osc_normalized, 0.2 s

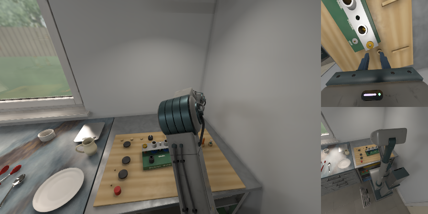R 553 -128 1052, 0 0 -100, 96 -27 0, 32. Base. Camera 14 137 1539, 87 -13 -48, -14 -99 0

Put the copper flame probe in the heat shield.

[0.025, -0.282, -0.069, -0.007, 0.006, 0.015, 0.43, 0.000, 0.000, 0.000]
